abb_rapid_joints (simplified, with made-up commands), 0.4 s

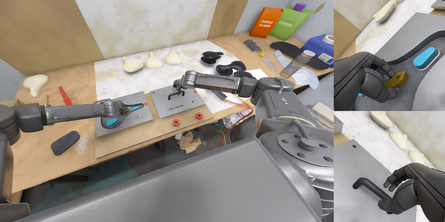R joints 61 54 -82 100 38 -54 59, 561 -234 96, 0 0 -100, 100 4 0, 25, tips 13 21 104, 20 58 105, 5 58 105, -9 34 55, -18 33 50. L joints 85 31 -123 97 32 -52 100, 551 124 51, 2 1 -100, -100 0 -2, 22, tips 13 -22 104, 20 -57 105, 5 -56 106, -8 -34 52, -18 -34 48. Torso joints 732. Camera 120 -22 637, 50 -16 -85, -31 -95 0
T_ROB_R: MoveAbsJ [60.7,53.6,-81.8,100.3,38.3,-54.4,58.5], v10, fine, tool0;
T_ROB_R: g_MoveTo 24.7;
T_ROB_R: Set_thumb [13.0,20.6,104.5];
T_ROB_R: Set_index [20.1,57.7,105.3];
T_ROB_R: Set_middle [5.2,58.1,105.2];
T_ROB_R: Set_ring [-8.5,33.8,55.3];
T_ROB_R: Set_little [-18.2,32.6,50.4];
T_ROB_L: MoveAbsJ [84.5,31.1,-123.4,96.7,31.7,-51.8,99.8], v10, fine, tool0;
T_ROB_L: g_MoveTo 21.6;
T_ROB_L: Set_thumb [13.1,-22.1,104.4];
T_ROB_L: Set_index [19.9,-56.6,105.4];
T_ROB_L: Set_middle [5.0,-56.2,105.6];
T_ROB_L: Set_ring [-8.0,-34.2,52.2];
T_ROB_L: Set_little [-18.4,-33.6,47.9];
Set_torso [732.3];

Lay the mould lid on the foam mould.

T_ROB_R: MoveAbsJ [57.1,51.7,-82.3,96.6,34.5,-50.8,59.9], v80, fine, tool0;
T_ROB_R: g_MoveTo 24.5;
T_ROB_R: Set_thumb [12.8,20.9,104.5];
T_ROB_R: Set_index [20.2,57.2,105.3];
T_ROB_R: Set_middle [5.2,57.7,105.7];
T_ROB_R: Set_little [-18.0,32.6,50.6];
T_ROB_L: g_MoveTo 21.7;
T_ROB_L: Set_thumb [13.0,-22.3,104.4];
T_ROB_L: Set_index [19.9,-56.9,105.4];
T_ROB_L: Set_middle [5.0,-56.3,105.6];
T_ROB_L: Set_ring [-8.0,-33.3,55.1];
T_ROB_L: Set_little [-17.5,-32.4,50.5];
